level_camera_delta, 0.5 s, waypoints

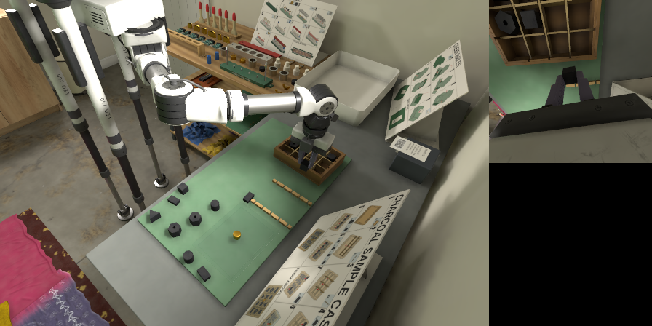R 203 628 607, 0 100 0, 81 0 -58, 25. Base. Camera 1526, 1 72 69, 100 -2 0

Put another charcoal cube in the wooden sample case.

R546502575500515500498 B500500500
